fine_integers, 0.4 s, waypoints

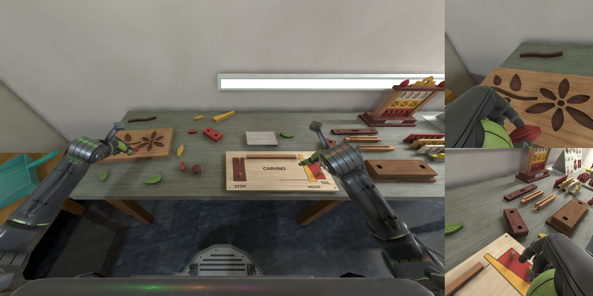R 438 -340 872, 38 16 -91, 39 -92 0, 47, tips 15 4 125, 15 89 126, 6 44 74, -10 40 66, -22 39 60. L 519 400 835, 31 -26 -91, -70 -71 -3, 8, tips 15 -31 124, 15 -63 125, 7 -45 63, -10 -42 56, -22 -42 51. Base. Head 0 49. Camera 99 1 1329, 66 0 -75, 0 -100 0
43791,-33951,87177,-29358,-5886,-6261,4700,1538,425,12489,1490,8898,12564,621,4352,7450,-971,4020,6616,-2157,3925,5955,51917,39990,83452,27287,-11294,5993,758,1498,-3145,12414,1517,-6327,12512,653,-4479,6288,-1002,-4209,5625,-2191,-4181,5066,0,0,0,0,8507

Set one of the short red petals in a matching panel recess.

43824,-33980,87145,-29355,-5889,-6259,4677,1534,436,12491,1521,8945,12563,622,4352,7401,-976,4056,6602,-2128,3853,5952,55523,38464,83279,29953,-5150,6429,0,1690,-4855,11892,1827,-4729,11991,651,-4482,6281,-1048,-4155,5693,-2155,-4183,5051,-3,4,-1,1,8493
